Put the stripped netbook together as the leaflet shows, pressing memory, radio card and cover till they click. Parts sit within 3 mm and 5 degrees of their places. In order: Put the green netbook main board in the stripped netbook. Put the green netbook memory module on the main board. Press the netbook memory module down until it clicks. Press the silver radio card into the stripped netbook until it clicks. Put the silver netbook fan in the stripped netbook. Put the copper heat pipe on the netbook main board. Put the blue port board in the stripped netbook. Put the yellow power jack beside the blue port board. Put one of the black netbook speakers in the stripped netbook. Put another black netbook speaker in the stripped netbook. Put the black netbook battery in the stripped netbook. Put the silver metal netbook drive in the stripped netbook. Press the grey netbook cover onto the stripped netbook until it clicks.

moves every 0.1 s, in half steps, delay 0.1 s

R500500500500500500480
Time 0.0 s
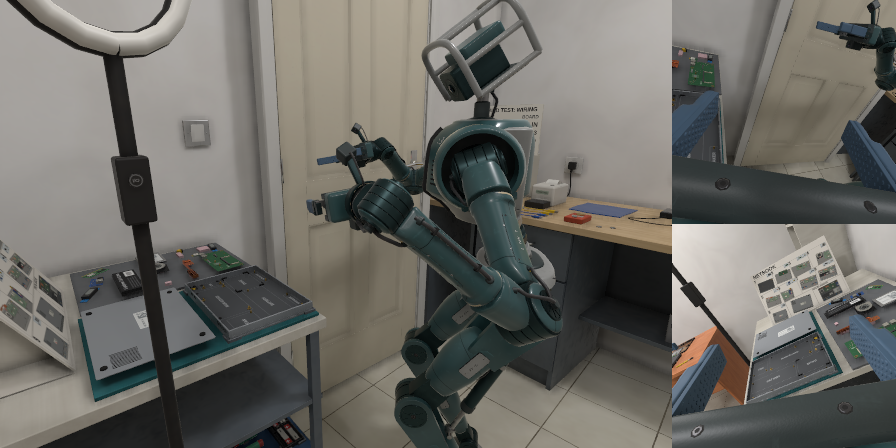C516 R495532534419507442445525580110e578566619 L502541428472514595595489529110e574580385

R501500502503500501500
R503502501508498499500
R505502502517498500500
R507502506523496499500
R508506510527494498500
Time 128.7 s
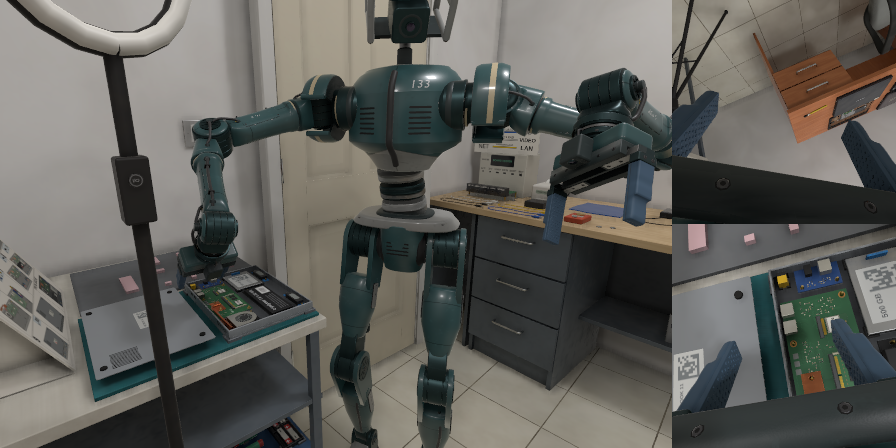C516 R421592452459573555580500560080e426515485 L579540361469577445508444417110e656517434

L533502469462546438500e506472498
L534500471464544439500e507476501
L535496475469542439500e510474504
L536496477473540440500e508476503
L535494479476536441500e509480505
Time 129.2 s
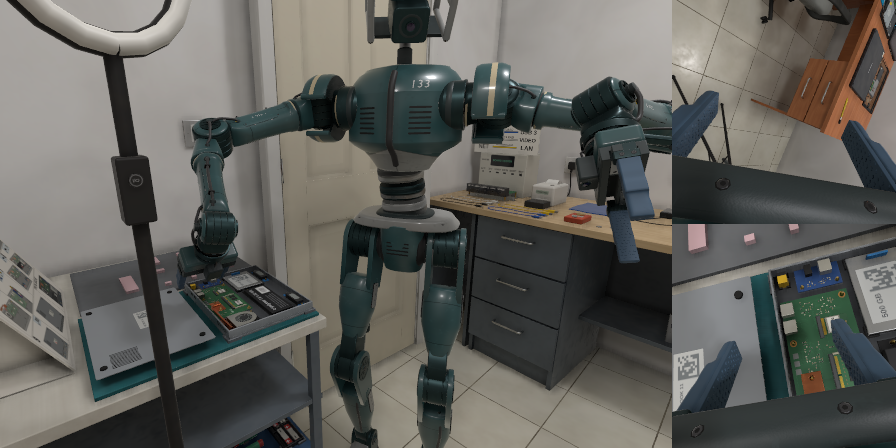C516 R421593452459573555580500560080e426515485 L589539354487571430442438448110e658510435

L533496480477534444500e507482506
L532494483481530447500e509478507
L531494485485526452500
L528494489488524455500
L524496490490522459500
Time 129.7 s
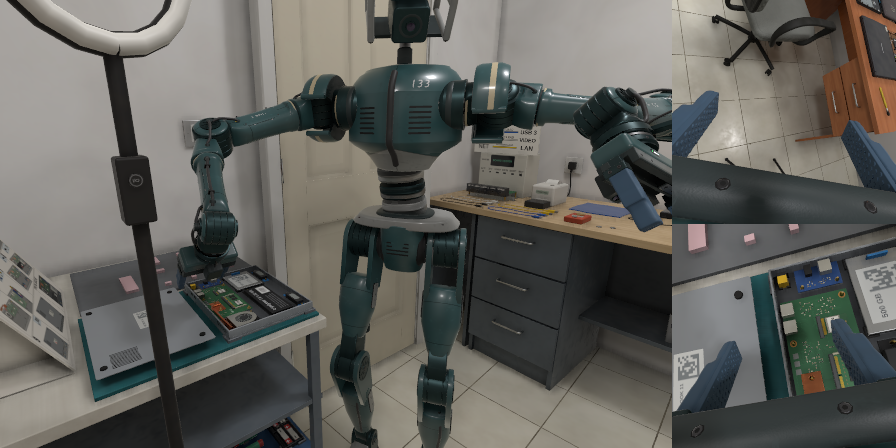C516 R421593452459573555580500560080e426514485 L597538349499562422408469477110e660505436

L522496491490518465500
L521496494492516469500
L516496496496512474500
L511498495496510480500
L509498496496508484500
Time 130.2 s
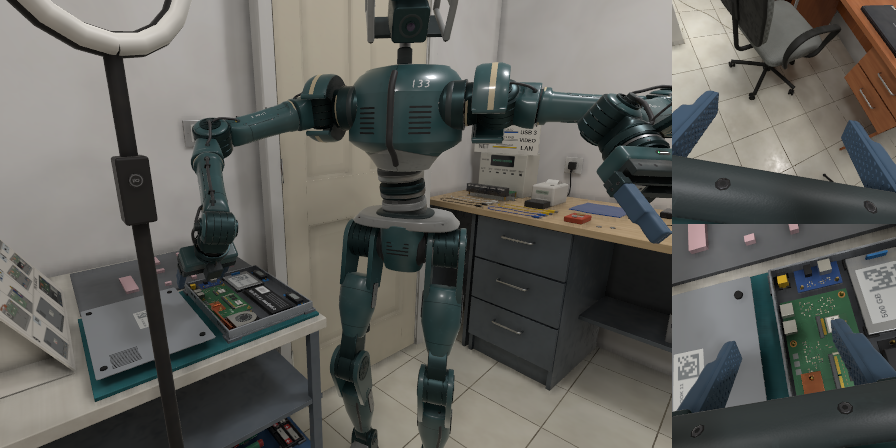C516 R421592452459573555580500560080e426514485 L602537347504557418400495492110e661504438

L508498499498504490500
hold
L500500500499500498500
hold
hold
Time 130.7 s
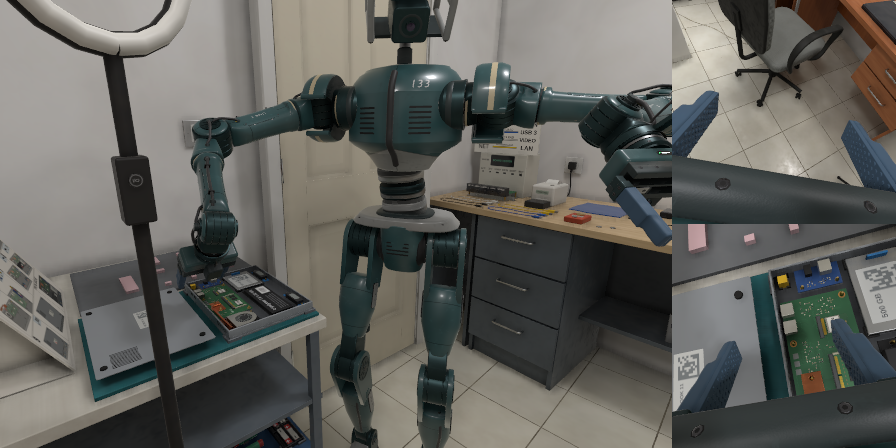C516 R421592452459573555580500560080e426514485 L603537347506555417400500494110e661504438

hold
B500499497
B501497488
B503494474
B504491459
B505488446
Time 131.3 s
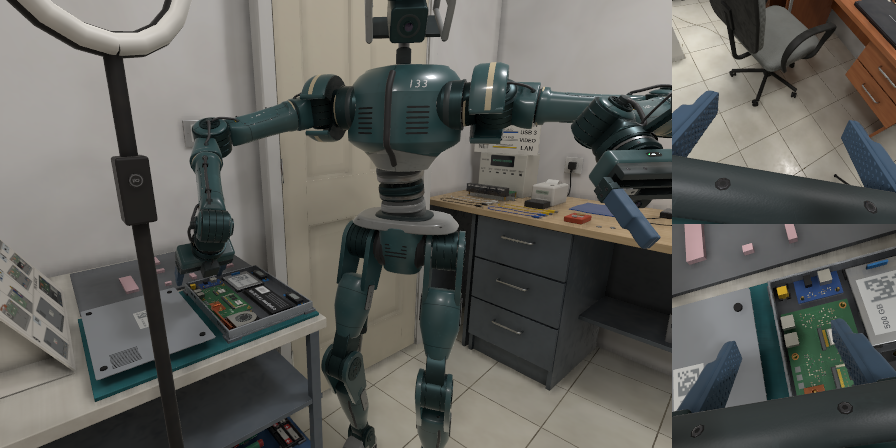C516 R416592459462573557583500556080e421514494 L592537345501555417400500499110e653503430

B506485437
B507484431
B507484428
B506484428
B506484432
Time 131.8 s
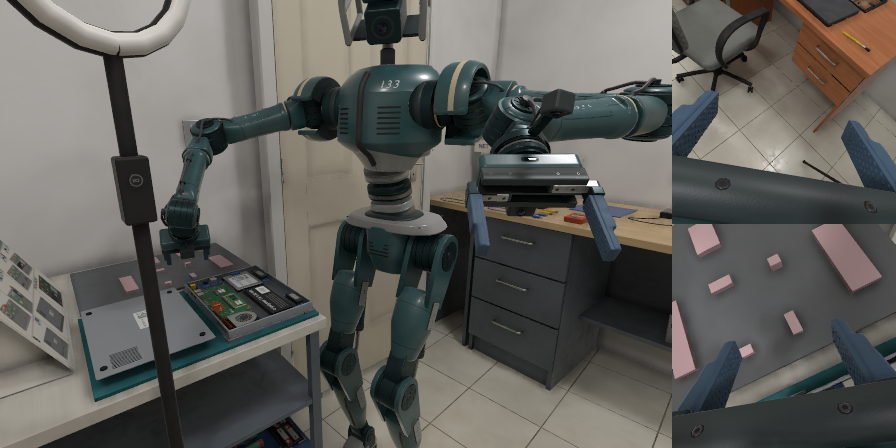C516 R398593494477573565594500533080e412514528 L540537339480556419403500524110e619504407

B505486439
B505489449
B504492462
B502495476
B501498490
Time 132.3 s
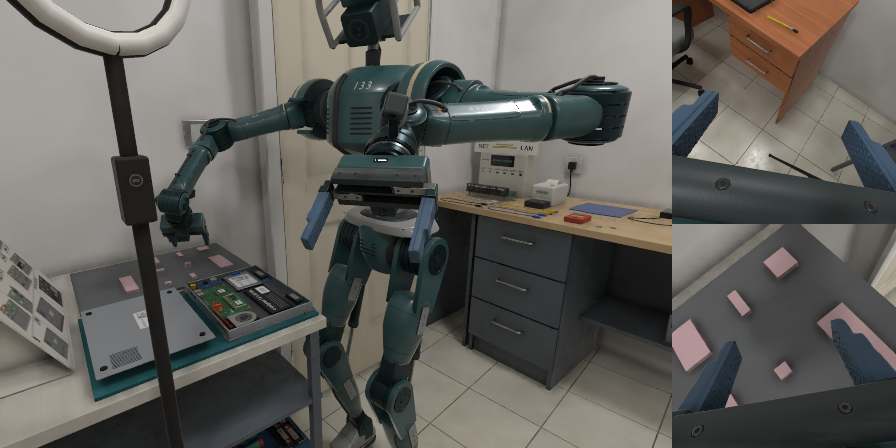C516 R390593524490573568599500514080e410514552 L499537345465555424409500542110e593504396

hold
hold
hold
hold
R498498490500492500500 L487498510500502500470
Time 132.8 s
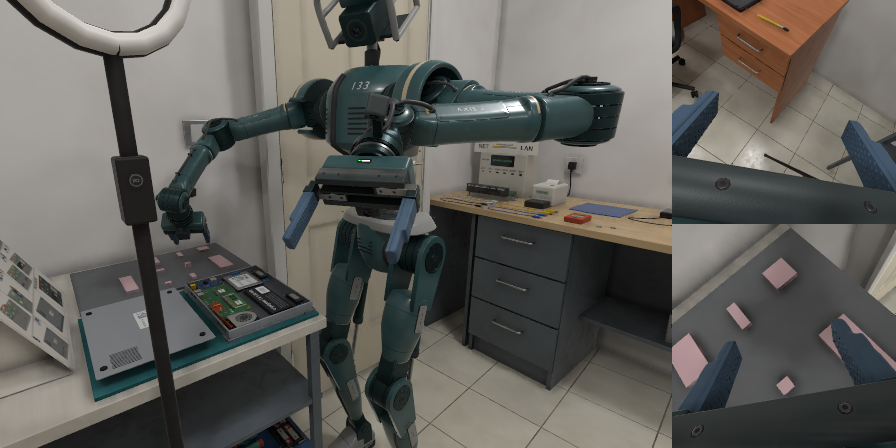C516 R390592525491573568599500513080e410514552 L498537345464555425410500543110e593504396

R495496478500484500500 L470496521500504500500
R491492463500472500500 L445490535502508499500
R487490451500460500500 L426488547502512499500
R485490441499452498500 L415488556502514499500
R485490437499450498500 L410490560504516498500
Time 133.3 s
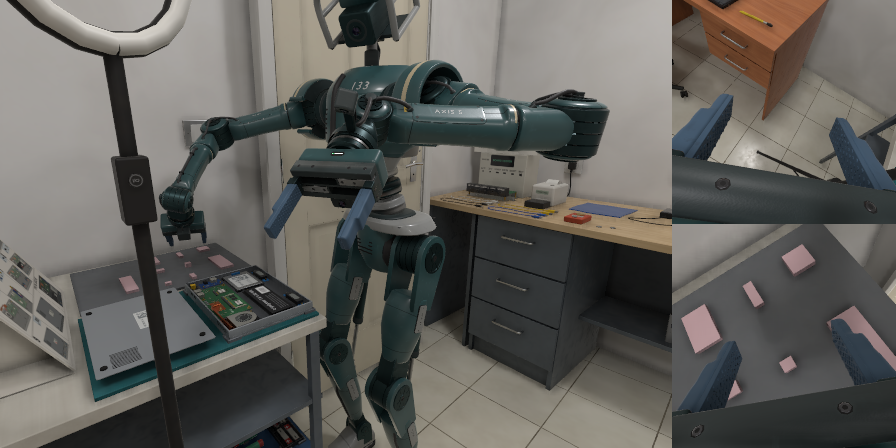C516 R388591516474573563593500537080e410513546 L485535354459556428413500549080e580513392

R486492434500450500500 L408494561504516498500
R486494434500450500500 L410498560501514497500
R486496434500450500500e502486473 L410504560501514497500
R486498434500450500500e502484473 L412512559502516499500
R488498434500450500500 L416526558502514499500
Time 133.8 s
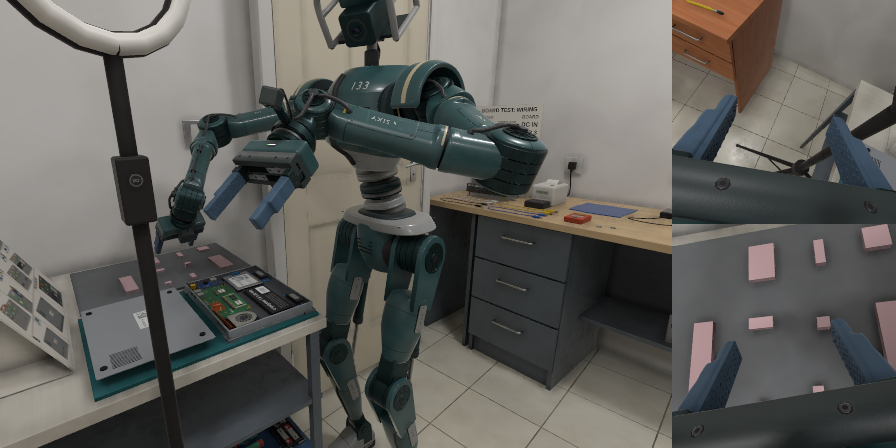C516 R385589499448573545565500576080e411510538 L460534370451559436421500561080e556522390

R490498433499450498500 L419540556502514499500
R490500433497450499500 L421548556502514499500
R490500433500452500500 L426556552502514499500
R492502432500450500500 L433566547502512499500
R494504431499450498500 L441576541503510501500
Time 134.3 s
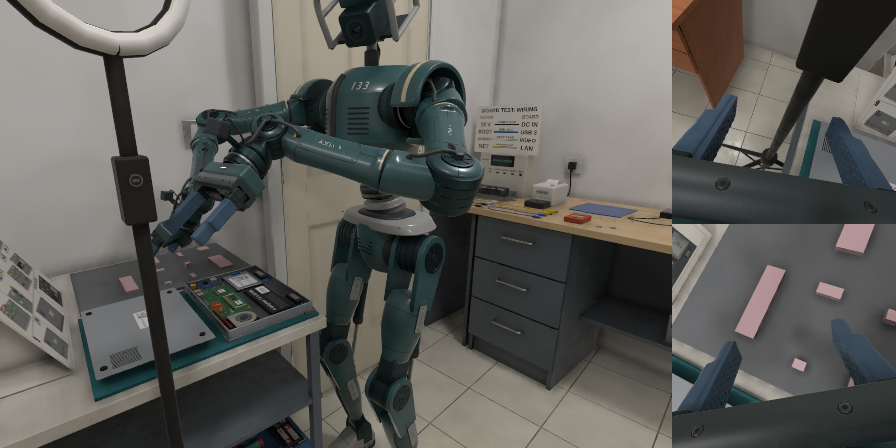C516 R382589480434574517524499597080e412508534 L438546385444561444429500571080e539531395

R494506431499450498500 L450584537504510500500
R492506432500450500500e501492493 L457590533504508500500
R494508433497450499500e502494488 L458594530503508503500
R496512432497450497500 L458596530503508503500
R497516434495450498500 L460596529503508501500
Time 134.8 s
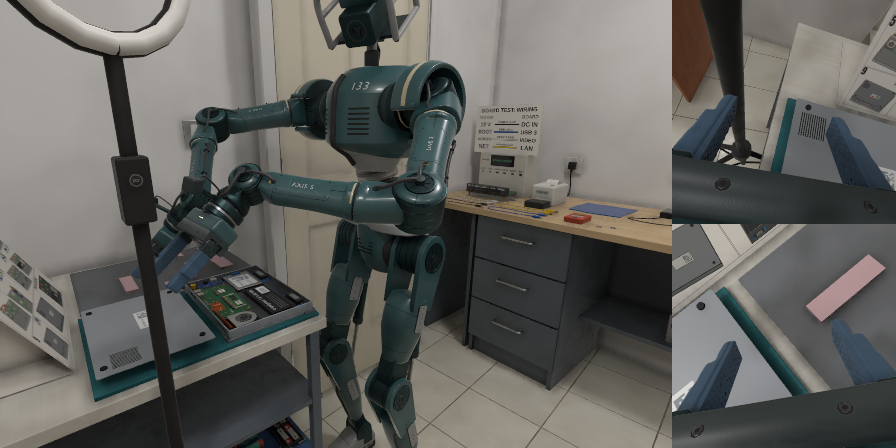C516 R381591461435574484476501597080e412507532 L424570394439562450435497576080e531540404

R498518436495452498500 L462592528504508500500
R499518444495458498500 L465586525504506500500
R499518455497468497500 L471574520503506501500
R500518472497480497500 L482554514
R501512487497490499500 L491532506501502502500
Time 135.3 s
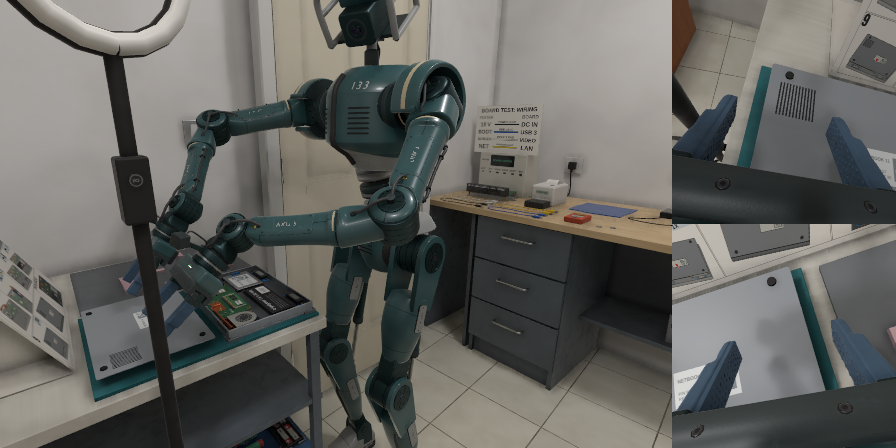C516 R381595446448575459442505582080e414510530 L415593401436563456440495580080e524547413

R501506497 L499514503
R500502500
R498500501500500500500
hold
hold
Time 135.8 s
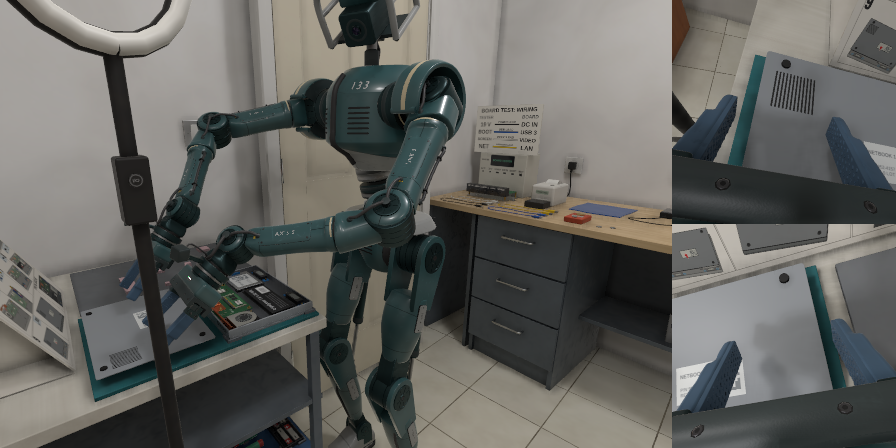C516 R381597445449574456440506580080e414510529 L414595401436563456440494580080e523547414

hold
R502500499
L499498498
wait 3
R500504500 L498506501
R501510497 L495510504
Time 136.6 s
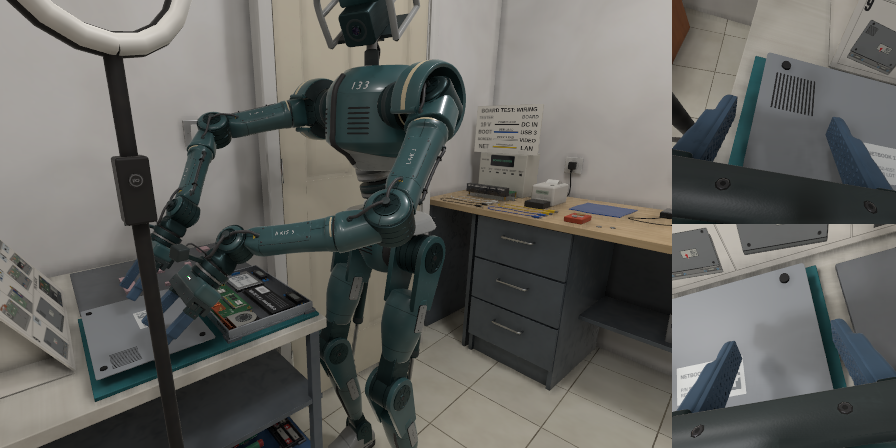C516 R381597445449574457440506580080e414511529 L414595401436563456440494580080e523547414

R501518497499500498500 L494518507502498499500
R500522496 L492522507
R502522495 L493522509
R502518495 L494520507
R503512497 L496514506
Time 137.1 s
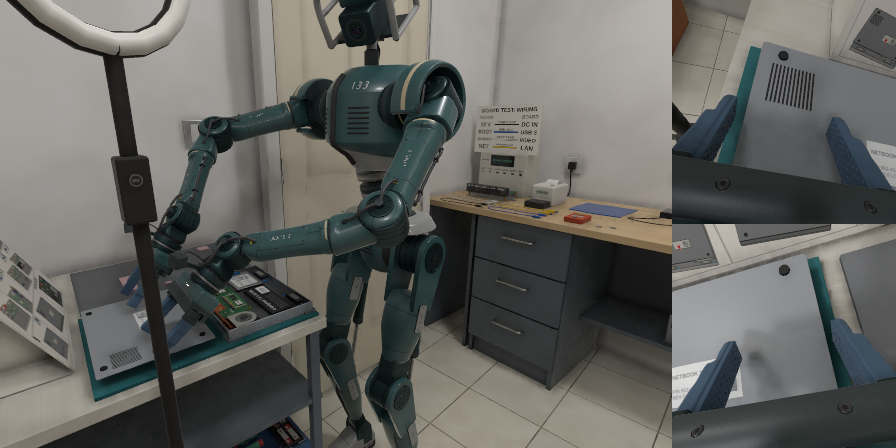C516 R381602444450575456440506580080e415515527 L412600403436563456439494579080e521549417

R503504497 L496508506
R504502494 L497502503
L497500503
hold
hold
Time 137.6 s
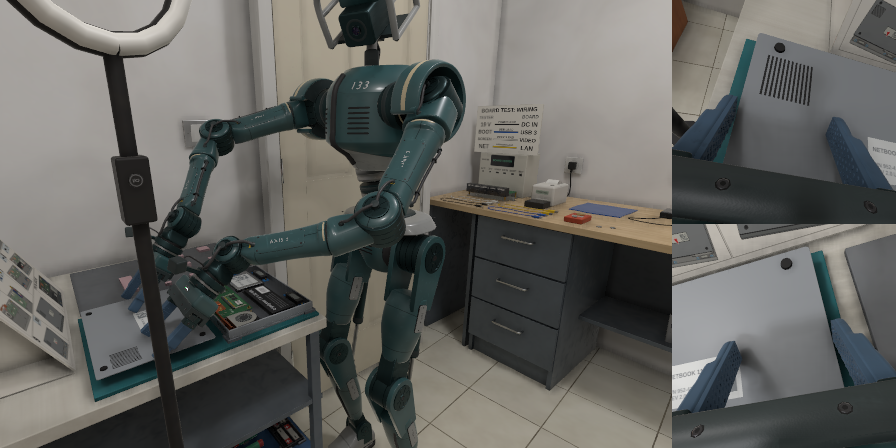C516 R382603444449575457440506580081e416515527 L411602404436563456439494579080e520549418

R504500498 L497500503501500502500
R505500496 L496500506
R506498493 L497498508
R505494491499498498500 L495494509
R505488491 L495488509
R510480494 L496480512
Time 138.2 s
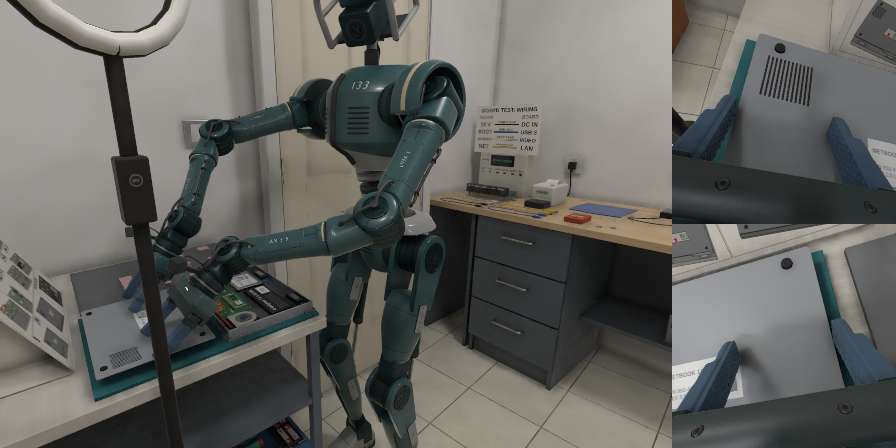C516 R382602443450575457440506580081e416515526 L411601404437563455439494579081e520549418

R518474497 L503474518
R535476507 L522476528
R555482519 L541482542
R573490531 L559490554
R585494539 L570494560
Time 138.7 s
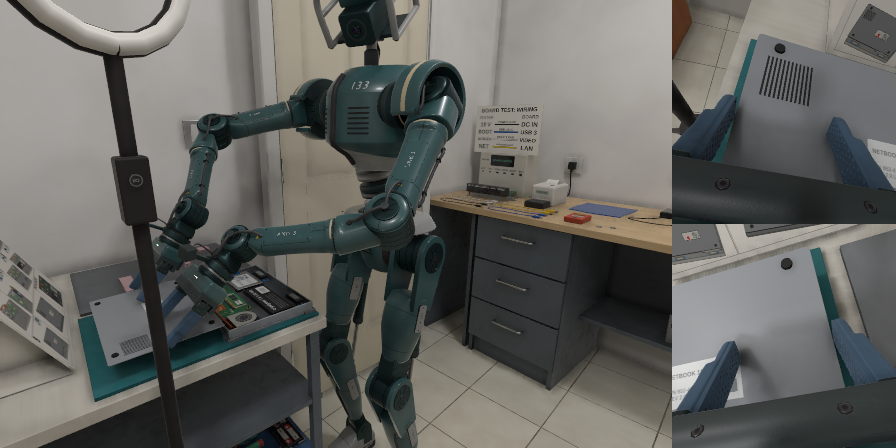C516 R389598448449575457440505580081e413511533 L419596408437563455438494578081e528551414

R590496541 L576496564
R590496541 L578496564
R590498541 L578498564
R590498541 L575498562502504499500
R582498538 L568498557
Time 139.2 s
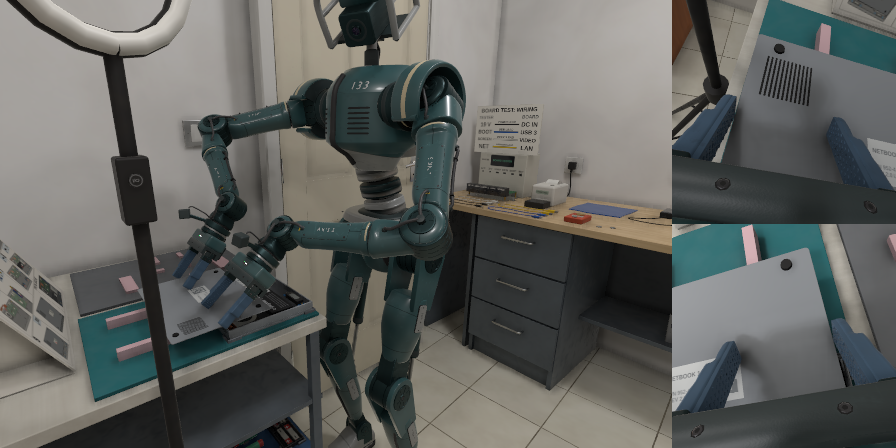C516 R410597462449575458441505580082e411513542 L441596422437563454438494578081e544555413

R571500532 L559498550
R551500518 L538500536
R531502507 L519502525
R517502500498498496500 L504502516
L498500512
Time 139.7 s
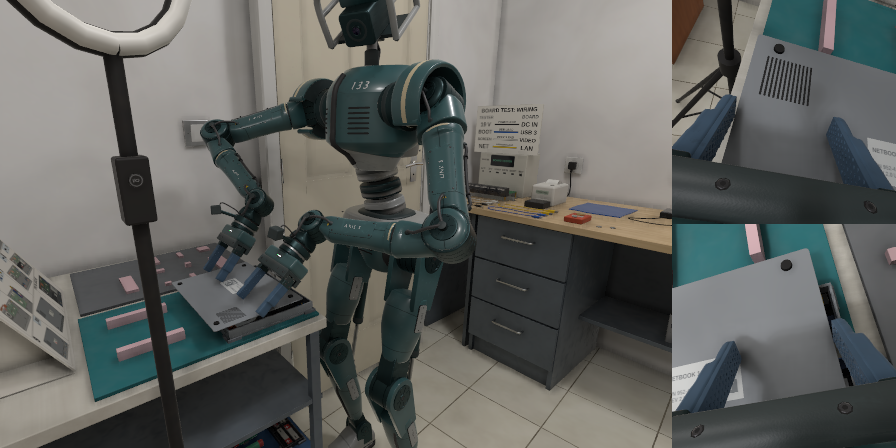C516 R422598470449575458441505580082e411516544 L453596429437563454438495578081e551556413

hold
hold
L496498510
R510498498 L498498516
R513502506496498500500 L502502521502504504500
R519502514496498502500 L506504532
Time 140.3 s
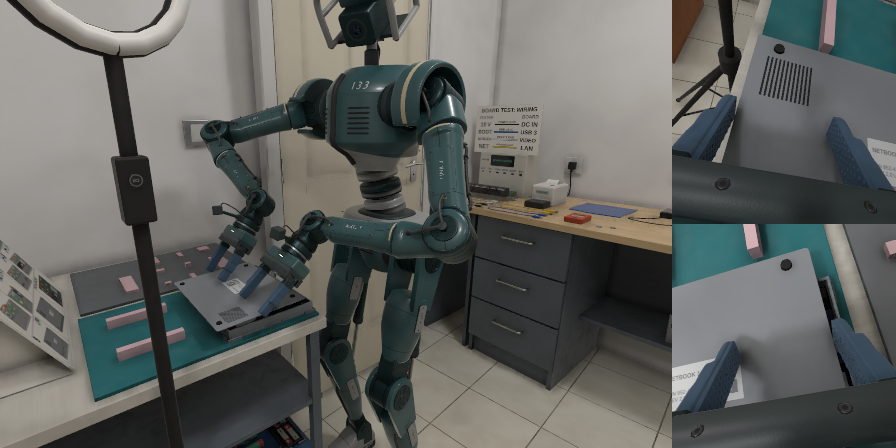C516 R423598471449575457441506580081e411517545 L453597431437563454438495579081e552557414

R522504521 L511506539502502504500
R521506520496498502500 L511508537502502504500
R519510514 L506510530502504504500
R513510506 L503510523502504504500
R508508499 L498508516
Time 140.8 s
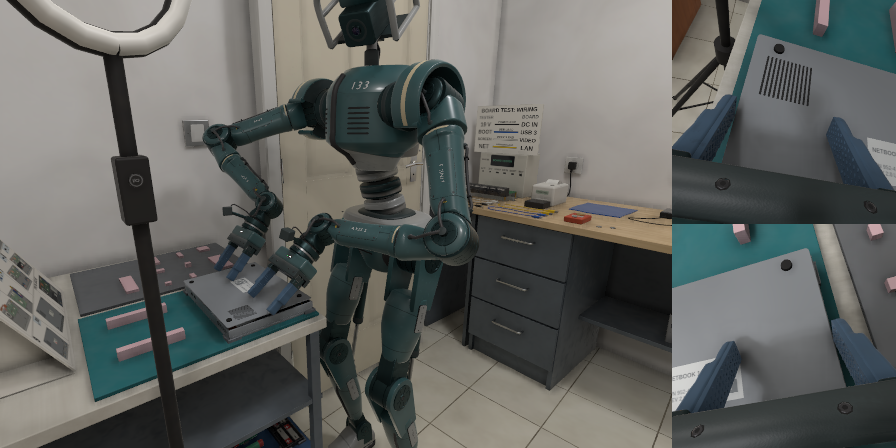C516 R426600477447573457441505581081e412520548 L456599436436561454438494579081e553559417

R507506495 L496506512
hold
L495500509
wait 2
R506500493 L496502510
R506502493497498499512 L495504509503502501513
R506504493 L497506508
